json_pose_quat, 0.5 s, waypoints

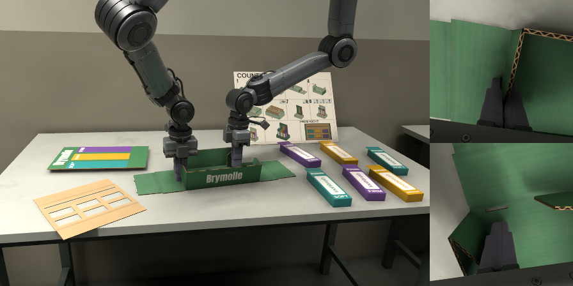R 215 -17 22, -1 1 -100, -85 53 1, 0. L 286 172 15, 0 -1 -100, -54 -84 0, 6. Base. Camera -410 855 481, 60 -72 -34, -76 -65 3
{"right": {"position": [0.215, -0.017, 0.022], "rotation": [0.002, 0.484, -0.875, -0.005], "gripper": 0.000}, "left": {"position": [0.286, 0.172, 0.015], "rotation": [0.002, 0.959, -0.283, 0.003], "gripper": 0.006}, "base": [0.000, 0.000, 0.000]}

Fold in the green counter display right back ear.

{"right": {"position": [0.175, -0.062, 0.030]}, "left": {"position": [0.284, 0.172, 0.009], "rotation": [0.002, 0.959, -0.284, 0.003], "gripper": 0.005}}
